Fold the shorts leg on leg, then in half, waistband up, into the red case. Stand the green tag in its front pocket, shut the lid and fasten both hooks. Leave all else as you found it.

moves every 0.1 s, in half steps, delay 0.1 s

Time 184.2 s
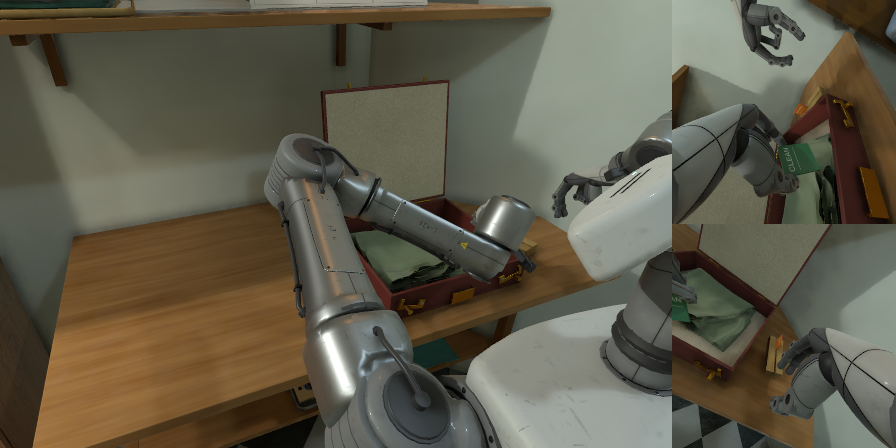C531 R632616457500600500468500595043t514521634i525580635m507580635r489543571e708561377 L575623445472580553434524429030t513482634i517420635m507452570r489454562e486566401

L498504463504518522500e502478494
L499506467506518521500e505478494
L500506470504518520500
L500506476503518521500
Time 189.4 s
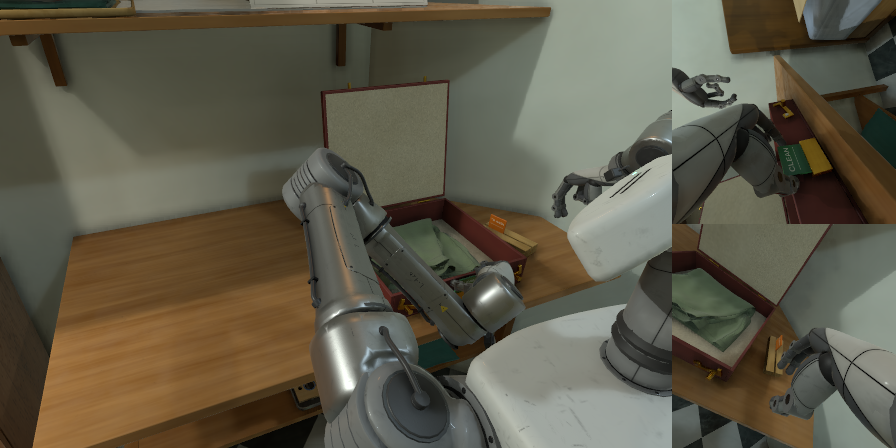C531 R632616457500600500468500595043t514521634i525580635m507580635r489543571e707561377 L573644435467552579409503459033t513484634i516419636m507452570r489454562e494573405

Lt499507500i500493500m500501503r500501503
Lt498510499i500490500m500501506r500501505
Lt498512499i500490500m500501507r500501506
Lt499506499m500500506r500501505
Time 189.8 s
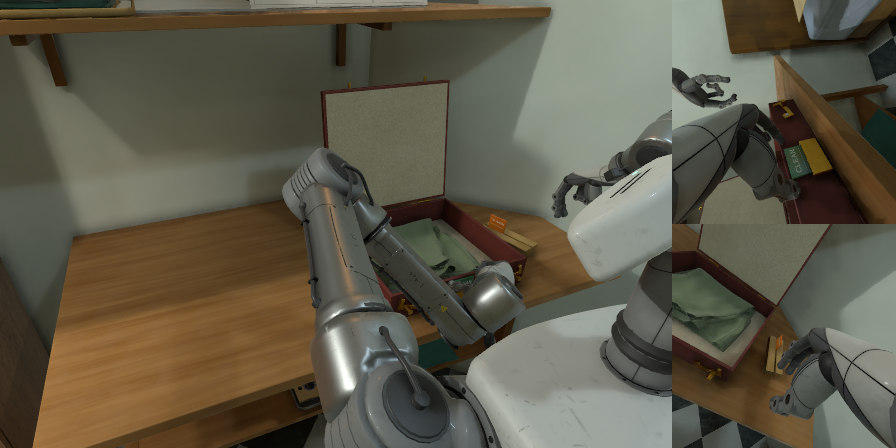C531 R632616457500600500468500595043t514521634i525580635m507580635r489543571e708561377 L573644435467552579409503459045t512492634i516410636m507453574r489455566e494573405

Lt500499500m500500504r500501504
hold
L501498496m500500501
L504496493m500500501
L506492487
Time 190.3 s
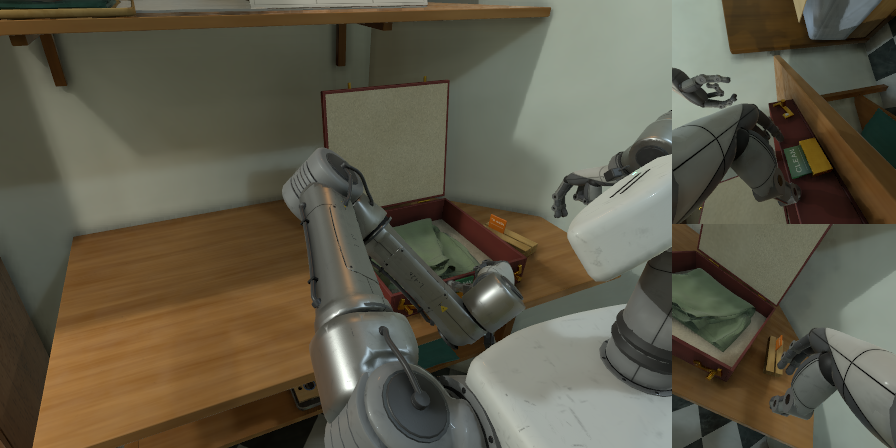C531 R632616457500600500468500595043t514521634i525580635m507580635r489543571e707561377 L573643435467552579409503459048t511494634i516405636m507453580r489457571e494573405

L509488481
L510482477
L510476477
L507474483
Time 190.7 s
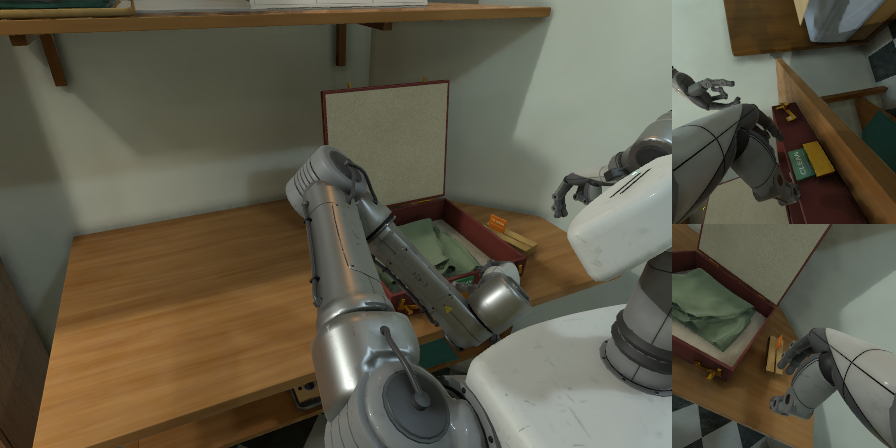C531 R632616457500600500468500595043t514521634i525580635m507580635r489543571e707561377 L575640431467552579409503459048t511494634i516405636m507453580r489457571e496571405

L505474488e502476494
L502484494e501482496
L503494497e499496499
Le494504500
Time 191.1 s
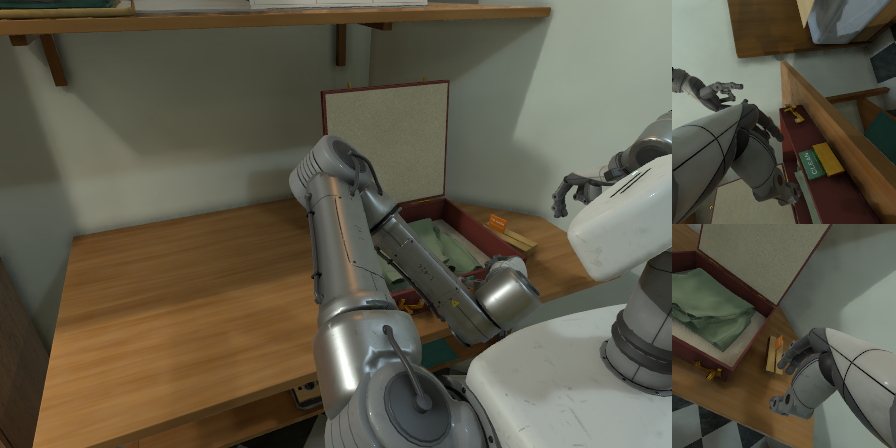C531 R632616457500600500468500595043t514521634i525580635m507580635r489543571e707561377 L576636429467552579409503459048t511494634i516405636m507453580r489457571e497568404

hold
R501498499
R501490499e495488509 L501492499e497494500
R500478497e495474509 L501478499e497480500
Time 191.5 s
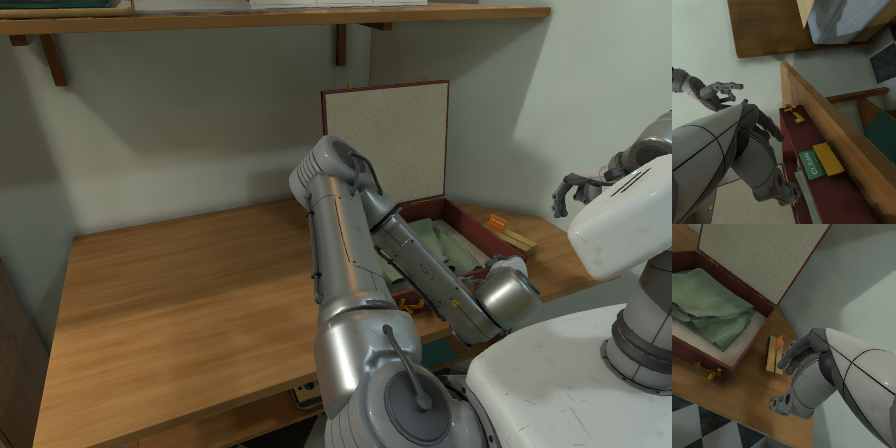C531 R632616457500600500468500595043t514521634i525580635m507580635r489543571e707561377 L576636429467552579409503459048t511494634i516405636m507453580r489457571e497568404

R500464497e495460509 L501464499e497466500
R501452499e496452507 L500452497e496456499
R501444499e495450506 L500444497e494450498
R501448499e496454507 L503448497e494454498
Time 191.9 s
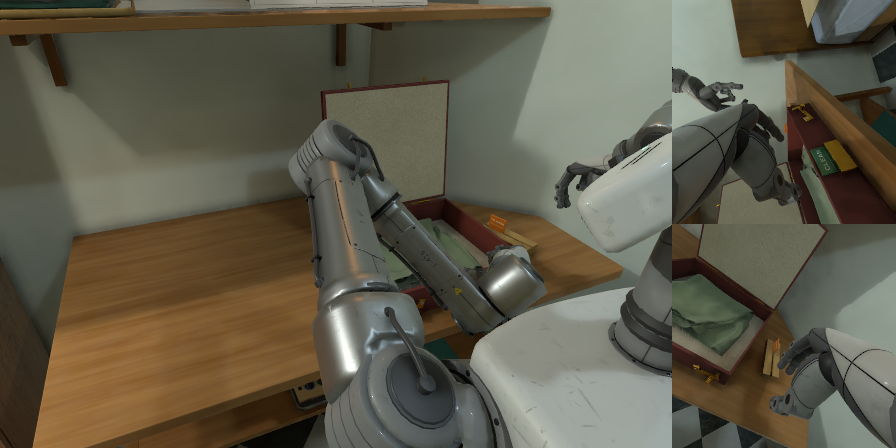C531 R632608457500600500468500595043t514521634i525580635m507580635r489543571e707554377 L576628429467552579409503459048t511494634i516405636m507453580r489457571e497560404

R501454499e496456507 L501454499e496460499
R501460499e496456507 L501460499e497464500
R501458499e496456507 L501458499e497462500
R501458499e496454507 L501456499e497462500
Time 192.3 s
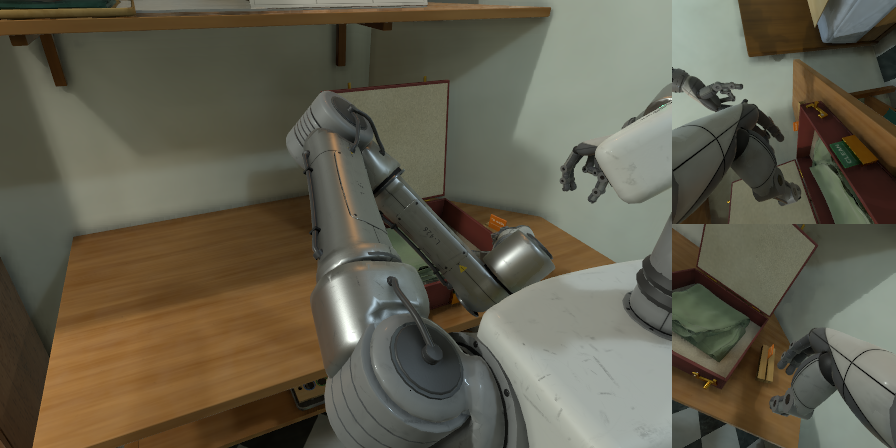C531 R632598457500600500468500595043t514521634i525580635m507580635r489543571e707544377 L575618429467552579409503459048t511494634i516405636m507453580r489457571e496550404

R503460497e496454507 L501458499e497462500
R501468496e495454509 L503468497e500468503
R500480497e495468509 L503482497e500482503
R501492499
